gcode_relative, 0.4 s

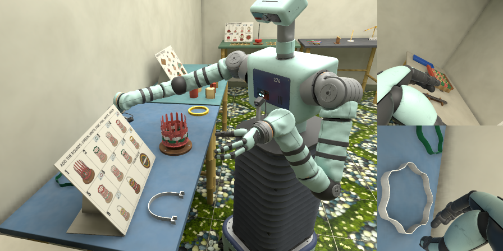R 688 -483 69, 9 -46 -88, 98 19 0, 26, tips 18 24 105, 18 53 105, 3 73 105. L 503 199 295, 80 -58 -15, -58 -81 -3, 81, tips 13 10 103, 18 -89 104, 3 -89 105. Base. Camera 841 657 641, -43 -78 -46, -86 50 -5

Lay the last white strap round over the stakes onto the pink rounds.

T1 G91 G1 X-0.3 Y-0.3 Z-37.3 A-0.1 B-0.3 C-0.7 S26.5
